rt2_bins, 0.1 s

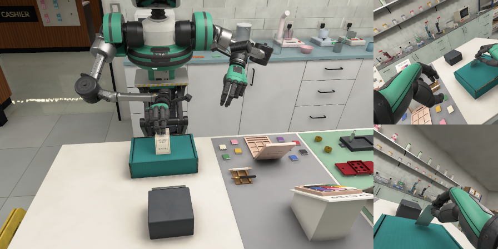R 549 -9 1000, 83 -3 -55, 52 -26 81, 0, tips 15 45 123, 24 54 125, 6 58 124, -10 43 56, -22 42 51. L 479 220 1072, 21 -30 -93, -96 12 -26, 41, tips 15 -19 124, 23 -75 125, 6 -75 125, -10 -41 66, -21 -39 59. Base. Camera 1266 3 1485, -84 9 -54, 10 99 0

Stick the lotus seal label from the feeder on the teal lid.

0 126 128 126 128 129 128 255 128 128 128 128 128 128 128 128 128 128 128 128 128 128 128 128 128 128 128 128 128 146 128 128 128 128 128 128 128 128 128 128 128 128 128 128 128 128 128 128
